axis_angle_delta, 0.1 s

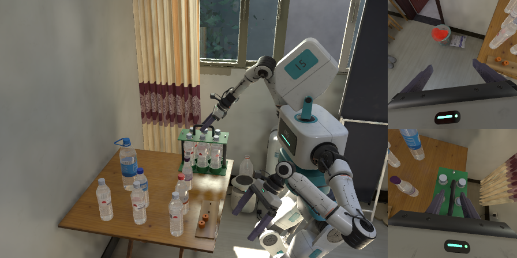R 455 -441 955, 57 -24 -79, -31 -95 6, 50. L 432 362 959, 57 10 -82, 17 -98 0, 128. Base. Camera 740 1317 1876, -12 -88 -46, -99 13 -1

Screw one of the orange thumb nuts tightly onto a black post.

right position: -0.1 0.1 0.2; rotation: -0.09 -0.44 0.89 1.1
base: 0.0 0.0 0.0
